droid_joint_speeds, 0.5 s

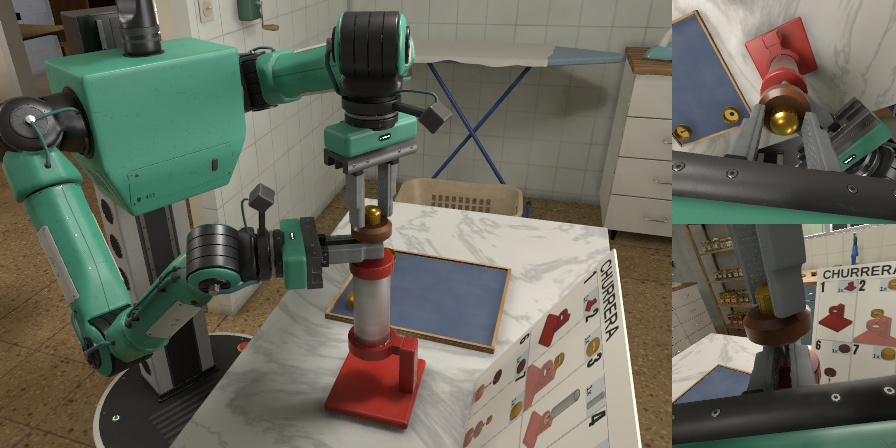R joints 36 1 -11 101 59 -59 148, 704 -14 252, 56 83 -3, 83 -56 1, 11. L joints 105 3 -85 53 -81 103 47, 703 -15 305, 0 0 -100, -8 -100 0, 37. Torso joints 563. Base. Camera 1165 -476 633, -67 58 -47, 67 74 -3

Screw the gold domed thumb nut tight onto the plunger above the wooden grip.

[0.00, 0.00, 0.00, 0.00, 0.00, 0.00, 0.00, 1.00, 0.03, 0.00, -0.07, 0.00, 0.07, -0.04, 1.99, 0.66, 0.000, 0.000, 0.000, 0.000]
